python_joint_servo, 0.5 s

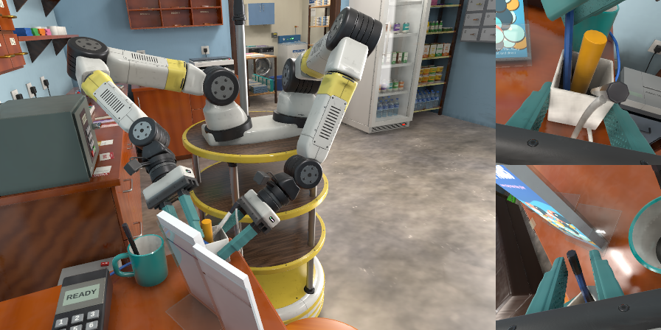R joints -89 -62 -111 127 46 -20 103, 592 -360 875, 75 17 -65, -29 -79 -54, 30. L joints -10 65 18 103 100 29 13, 548 -293 809, 6 -85 -53, -100 -8 0, 62. Camera 1155 -403 1270, -88 27 -40, 32 95 -5
right.servo_j([-1.558, -1.089, -1.941, 2.212, 0.795, -0.351, 1.802])
right.gripper.move(0.030)
left.servo_j([-0.169, 1.129, 0.318, 1.792, 1.744, 0.513, 0.222])
left.gripper.move(0.062)

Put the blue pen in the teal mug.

right.servo_j([-1.559, -1.089, -1.942, 2.210, 0.796, -0.350, 1.801])
right.gripper.move(0.000)
left.servo_j([-0.170, 1.131, 0.318, 1.791, 1.747, 0.513, 0.217])
left.gripper.move(0.055)
